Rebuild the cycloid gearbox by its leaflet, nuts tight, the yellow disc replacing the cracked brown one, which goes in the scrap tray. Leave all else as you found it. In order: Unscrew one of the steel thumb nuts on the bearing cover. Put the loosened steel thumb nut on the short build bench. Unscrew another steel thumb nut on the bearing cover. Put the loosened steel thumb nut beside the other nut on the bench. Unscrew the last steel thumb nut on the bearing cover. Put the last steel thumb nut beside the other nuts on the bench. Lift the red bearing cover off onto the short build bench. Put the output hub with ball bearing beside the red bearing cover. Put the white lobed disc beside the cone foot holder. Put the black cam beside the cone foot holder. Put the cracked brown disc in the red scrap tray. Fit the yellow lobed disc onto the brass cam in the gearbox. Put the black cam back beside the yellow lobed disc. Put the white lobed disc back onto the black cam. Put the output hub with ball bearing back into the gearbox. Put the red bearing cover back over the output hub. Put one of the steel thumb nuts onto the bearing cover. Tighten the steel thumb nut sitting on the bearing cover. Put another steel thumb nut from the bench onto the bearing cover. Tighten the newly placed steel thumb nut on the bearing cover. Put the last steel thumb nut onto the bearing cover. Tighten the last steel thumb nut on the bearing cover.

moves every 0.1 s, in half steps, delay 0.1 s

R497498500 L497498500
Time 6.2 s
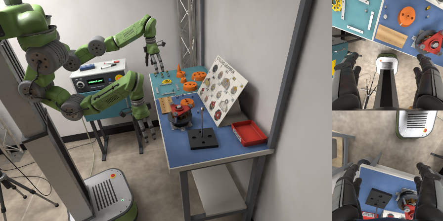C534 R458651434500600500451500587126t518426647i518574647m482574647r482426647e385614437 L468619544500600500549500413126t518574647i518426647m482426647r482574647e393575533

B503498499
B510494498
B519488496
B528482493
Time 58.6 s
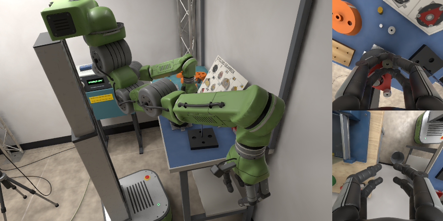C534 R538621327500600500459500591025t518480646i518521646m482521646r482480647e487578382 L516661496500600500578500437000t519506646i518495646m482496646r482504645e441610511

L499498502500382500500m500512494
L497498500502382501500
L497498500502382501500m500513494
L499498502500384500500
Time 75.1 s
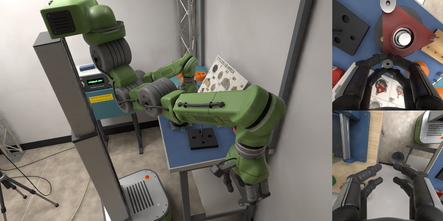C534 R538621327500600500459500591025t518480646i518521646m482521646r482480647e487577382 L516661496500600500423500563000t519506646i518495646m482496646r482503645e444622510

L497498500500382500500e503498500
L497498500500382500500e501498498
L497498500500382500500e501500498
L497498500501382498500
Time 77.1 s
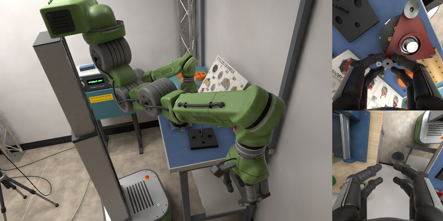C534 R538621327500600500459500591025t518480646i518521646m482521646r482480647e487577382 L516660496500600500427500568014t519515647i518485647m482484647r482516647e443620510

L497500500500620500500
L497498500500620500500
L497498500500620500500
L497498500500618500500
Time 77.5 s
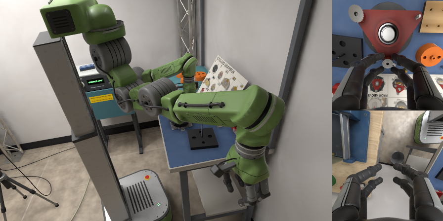C534 R538621327500600500459500591025t518480646i518521646m482521646r482480647e487577382 L516660496500600500506500600014t519515647i518485647m482485647r482515647e443616510

L497498500500618500500
L499498502498618499500
L496500502498618499500
L497498503500620500500
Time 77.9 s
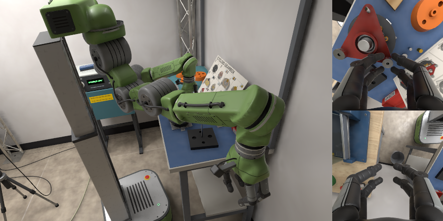C534 R538621327500600500459500591025t518480646i518521646m482521646r482480647e487577382 L516660496500600500573500568014t519515647i518485647m482485647r482515647e442614510

L497498500501620498500
L497498500500618500500
L497498500500618500500
L497498503500618500500
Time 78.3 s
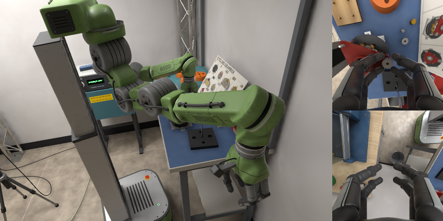C534 R538621327500600500459500591025t518480646i518521646m482521646r482480647e487577382 L516660496499600500599501488014t519515647i518485647m482485647r482515647e442611510

L496500502498620499500
L497498500498620499500
L497498500500618500500
L497498500500618500500
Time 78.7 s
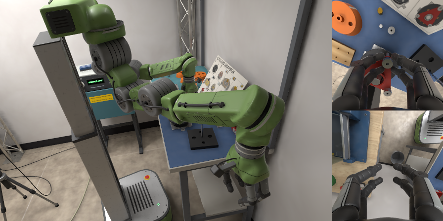C534 R538621327500600500459500591025t518480646i518521646m482521646r482480647e487577382 L516660496500600500553500415014t519515647i518485647m482485647r482515647e441607511

L497498500498618499500
L499498502498618499500
L497500503500618500500
L496500502500612500500
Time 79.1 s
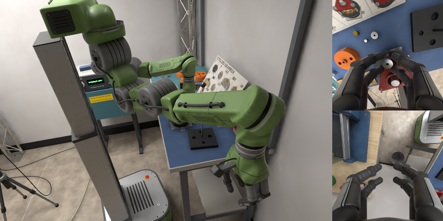C534 R538621327500600500459500591025t518480646i518521646m482521646r482480647e487577382 L516660496500600500470500405014t519515647i518485647m482485647r482515647e441603511

L496498502500570500500
L497498500500526500500
hold
Le498474499
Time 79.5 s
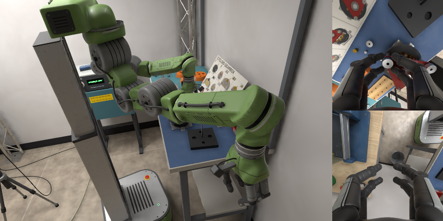C534 R538621327500600500459500591025t518480646i518521646m482521646r482480647e487577382 L516660496500600500433500426014t519515647i518485647m482485647r482515647e440601511

hold
hold
hold
L496498502498498499500t500497500i500503500m500503500r500496500
L496498502498496499500t500495500i500505500m500505500r500494500
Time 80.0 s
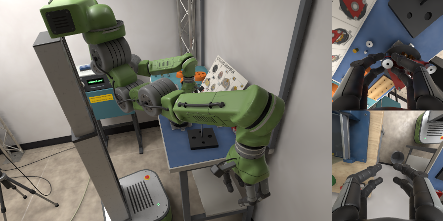C534 R538621327500600500459500591025t518480646i518521646m482521646r482480647e487577382 L516660496500600500433500425014t519515647i518485647m482485647r482515647e440599511

L499500502500494500500t500495500m500505500
L499500502500494500500t500495500i500505500m500505500r500494500
L497498500500496500500t500495500i500505500m500505500r500494500
L497498500501496498500t500495500i500505500m500505500r500494500
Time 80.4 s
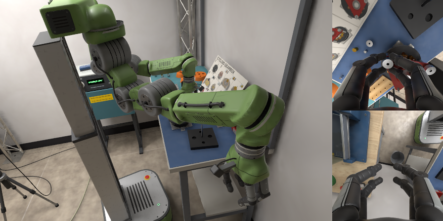C534 R538621327500600500459500591025t518480646i518521646m482521646r482480647e487577382 L516661496500600500436500423002t519509647i518490647m482491647r482509647e440600511

L497498500501494498500t500499500i500501500m500502500r500497499
L499498502500486500500t500497498i500505497m500506497r500493496
L499500502500448500500t500493496i500510495m500511494r500488494
L499498502500408500500t500491496i500512495m500513494r500487494
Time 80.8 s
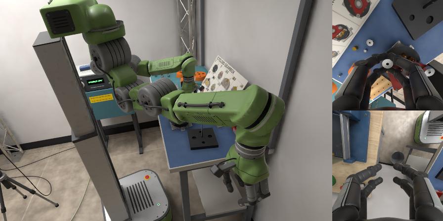C534 R538621327500600500459500591025t518480646i518521646m482521646r482480647e487577382 L516661496500600500444500417000t519507646i518494646m482493647r482506647e440601511

L497498500498388499500i500511495m500513494r500487494
L497496500498382499500t500491496i500512495m500513494r500487494
L497496500500382500500
L499498502500382500500
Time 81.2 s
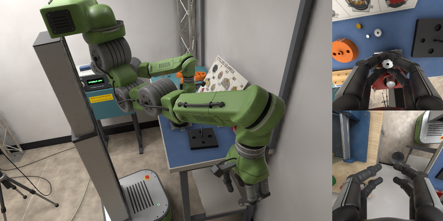C534 R538621327500600500459500591025t518480646i518521646m482521646r482480647e487577382 L516661496500600500512500401000t519506646i518495646m482494646r482505646e440604511

L499498502500382500500
L499498502500382500500
L499498502500382500500
L499498502500382500500
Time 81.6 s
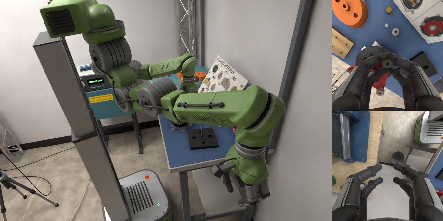C534 R538621327500600500459500591025t518480646i518521646m482521646r482480647e487577382 L516660496500600500584500445000t519506646i518495646m482495646r482503646e441608511

L499498502500382500500
L499498502502382501500
L497498500500382500500i500512494
L497498500500382500500
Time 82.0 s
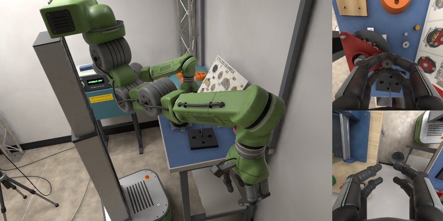C534 R538621327500600500459500591025t518480646i518521646m482521646r482480647e487577382 L516660496500600500596500528000t519506646i518495646m482495646r482503646e442612510

L496498502500382500500
L497498500500382500500
L499498502500382500500
L499498502500382500500
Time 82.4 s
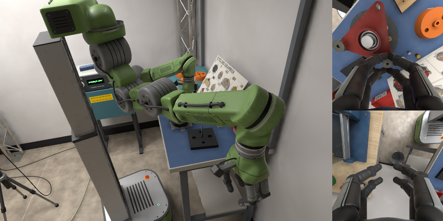C534 R538621327500600500459500591025t518480646i518521646m482521646r482480647e487577382 L516660496500600500530500595000t519506646i518495646m482495646r482503646e443616510

L497498500500382500500
L497498500500384500500
L499498502498382499500
L499498502498382499500
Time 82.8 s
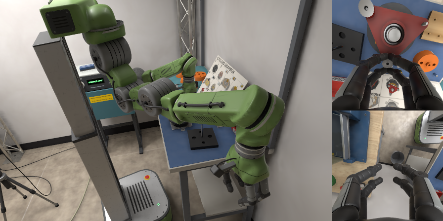C534 R538621327500600500459500591025t518480646i518521646m482521646r482480647e487577382 L516660496500600500456500590000t519506646i518495646m482495646r482503646e443619510

L497498500500382500500
L497498500500382500500
L497498500500382500500
L499498502500382500500
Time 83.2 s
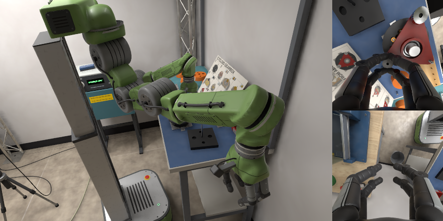C534 R538621327500600500459500591025t518480646i518521646m482521646r482480647e487577382 L516660496500600500403500525000t519506646i518495646m482496645r482503646e444622510

L497498500500382500500
L497498500500390500500
L497498500500430500500
hold
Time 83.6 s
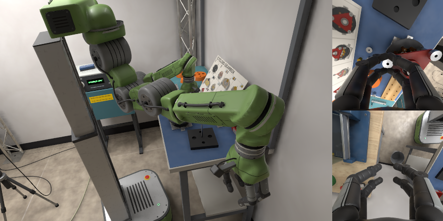C534 R538621327500600500459500591025t518480646i518521646m482521646r482480647e487577382 L516660496500600500421500438000t519506646i518495646m482496645r482503646e445625510

Le494488501
Lt500494498i500508497m500507497r500493497e494488501
Lt500493497i500509496m500509496r500491496
Lt500494498i500508497m500508497r500493497
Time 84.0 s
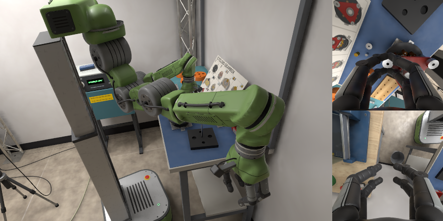C534 R538621327500600500459500591025t518480646i518521646m482521646r482480647e487577382 L516660496500600500424500435000t519506646i518495646m482496646r482503646e445624510

L499498502t500494497
L499500502498502499500t500500498i500502498m500501498r500500498
L497500500498510499500t500510500i500490500m500489500r500512500
L497500500500548500500t500517500i500482501m500480501r500520501
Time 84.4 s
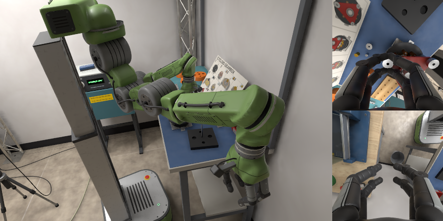C534 R538621327500600500459500591025t518480646i518521646m482521646r482480647e487577382 L516660496500600500423500436000t519508646i518495646m482496645r482503645e445624510

L499498502501588498500t500515501i500480501m500479502r500522502
L497500500500606500500
L496500502500608500500i500495500m500495500r500506500
L496498502500610500500r500501500
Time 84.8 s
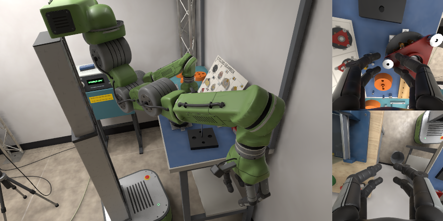C534 R538621327500600500459500591025t518480646i518521646m482521646r482480647e487577382 L516660496500600500400500503033t519524647i518475646m482475647r482525647e444622510

L496498502500610500500
L497498500500610500500
L499500502500610500500
L497500500500610500500
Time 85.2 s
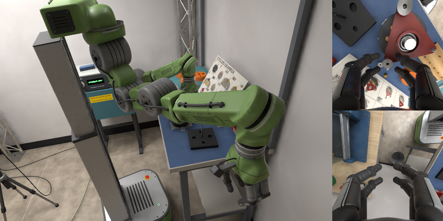C534 R538621327500600500459500591025t518480646i518521646m482521646r482480647e487577382 L516660496500600500426500568032t519524647i518475647m482475646r482525647e444620510

L497498500500610500500
L497498500500610500500
L497498500500608500500
L499498502500610500500
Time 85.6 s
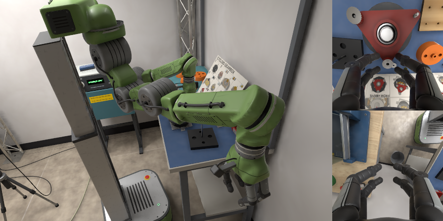C534 R538621327500600500459500591025t518480646i518521646m482521646r482480647e487577382 L516661496499600500499500600032t519524647i518475647m482475646r482525647e443617510

L497498500500608500500
L500498497498608499500
L503498493498610499500
L502500488500610500500
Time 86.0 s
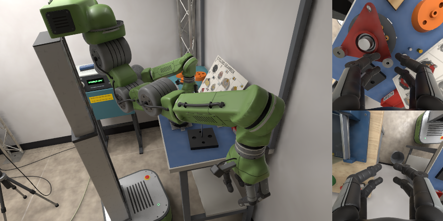C534 R538621327500600500459500591025t518480646i518521646m482521646r482480647e487577382 L517660495500600500578500563032t519524647i518475647m482475646r482525647e443613510

L496498486500610500500
L488498486500610500500
L486498486500602497500
L488500493498566499500
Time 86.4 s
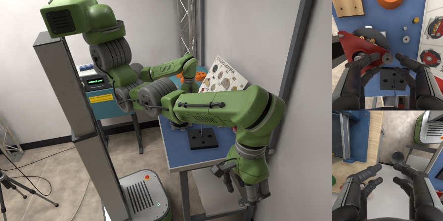C534 R538621327500600500459500591025t518480646i518521646m482521646r482480647e487577382 L516660492500600500599500489032t519524647i518475647m482475646r482525647e441611509

L494498501500524500500
hold
hold
L497500500
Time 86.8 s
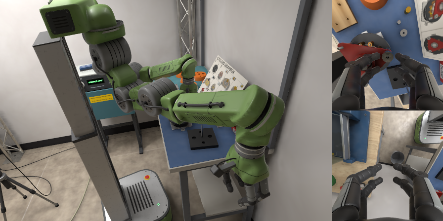C534 R538621327500600500459500591025t518480646i518521646m482521646r482480647e487577382 L515660492500600500598500478032t519524647i518475647m482475646r482525647e441610509

hold
Lt500495500i500505500m500505500r500495500
L497498500498498499500i500510500m500510500
L498500499498494499500t500495500i500505500m500504500r500495500
L499500502500494500500t500495500i500505500m500505500r500495500
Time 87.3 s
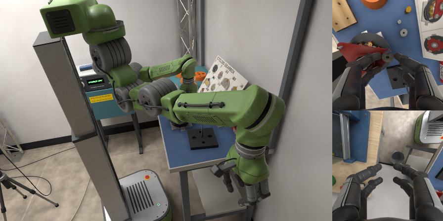C534 R538621327500600500459500591025t518480646i518521646m482521646r482480647e487577382 L515660491500600500598500480023t519520647i518480647m482481647r482521647e441611509

L499500502500494500500t500499500i500499500m500503500r500495500
L499500502500494500500t500497499i500505499m500503499r500497499
L502500501500472500500t500493497i500512496m500509497r500492497
L507498501500430500500t500488495i500519493m500514494r500486494
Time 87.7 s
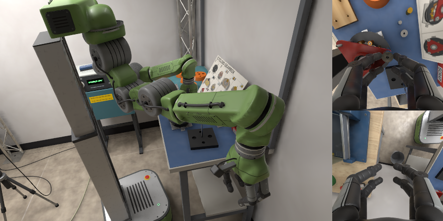C534 R538621327500600500459500591025t518480646i518521646m482521646r482480647e487577382 L516661491500600500599500486022t519518647i518480647m482485646r482516646e442611509

L513498503501398498500t500487495i500520492m500514494r500486494
L515498507501388498500t500486495i500520492m500510496r500489496
L512498510500388500500r500493497
L510498513498388499500
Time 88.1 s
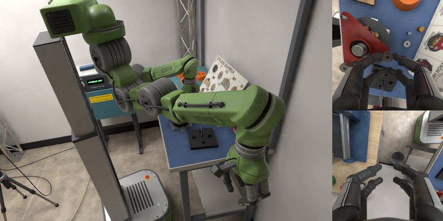C534 R538621327500600500459500591025t518480646i518521646m482521646r482480647e487577382 L518661492500600501589500546020t519518646i518482647m482494642r482507642e444613508

L507498513498388499500
L505498517500386500500
L502498517500386500500
L498498519500386500500
